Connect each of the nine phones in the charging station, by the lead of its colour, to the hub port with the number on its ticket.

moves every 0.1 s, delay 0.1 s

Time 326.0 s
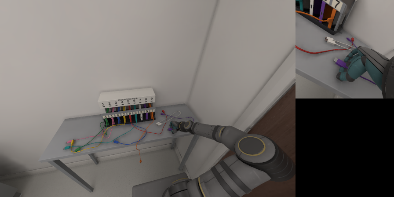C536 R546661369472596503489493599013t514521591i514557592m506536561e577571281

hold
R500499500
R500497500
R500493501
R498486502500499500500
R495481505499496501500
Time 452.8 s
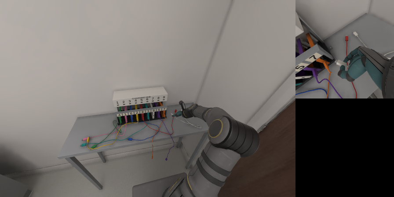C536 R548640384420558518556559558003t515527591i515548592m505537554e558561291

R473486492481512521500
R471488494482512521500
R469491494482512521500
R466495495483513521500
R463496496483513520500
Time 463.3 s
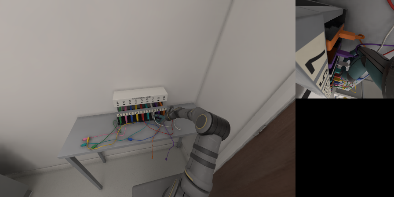C536 R512648387407505536497598479002t511528591i517547592m505538552e560575309

R500500503
R500500504
R499500505
Rt505516492i502486490
Rt506518490i503484488
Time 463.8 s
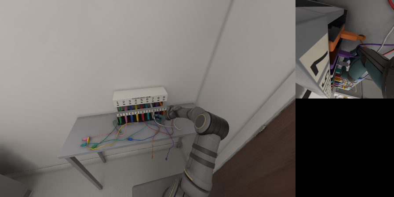C536 R512648388407505536497598479001t510529590i516547592m505538552e559575310

Rt506520489i503482486
Rt507521487i504480484
Rt508523485i505479482
Rt508524485i505478482
R500499502i505478481
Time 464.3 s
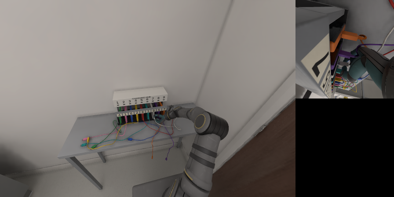C536 R512648388407505536497598479000t509530589i516547592m505538552e559575310

Rt508523486
hold
hold
R499499501499500500500
R499500501497500499500t510521487i505479483
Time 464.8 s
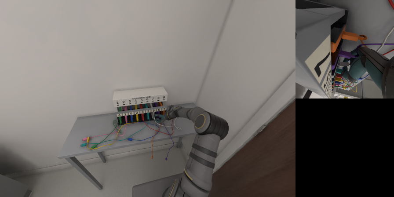C536 R512648388407505537497598478000t507530589i516546592m505538552e559575310

R499500501496500499500
R500500501496500499500t511522486i505479482
R500500501
hold
hold
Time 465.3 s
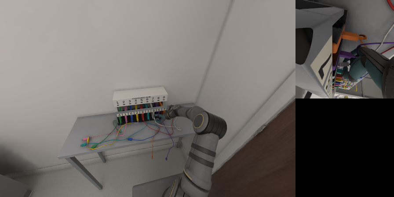C536 R512648388407508537498597474000t507530589i516546592m505538552e558575310

hold
hold
Rt511519489i504481485
Rt510515493i503484489
R500500500t510512495i502488492
R500500499t510510496i502489493
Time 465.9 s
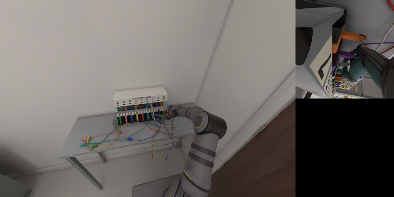C536 R512648388407508537498597474000t508530589i516546592m505538552e558575310

R500500498502500500500t509509497i501491494
R500499498504500500500t508508497
R501499499506500500500t507508497i501492495
R501499499507500500500t506508497
Rt505508498i501493496
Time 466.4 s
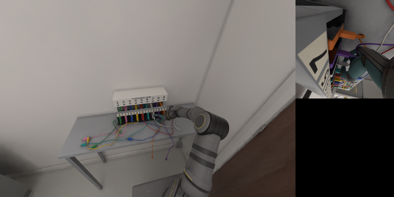C536 R512648387407506537498598480002t512527591i515547592m505538552e559574308

hold
Rt502507498i501494497
Rt501505498i499495497m500499501
Ri499496497m500499503
hold
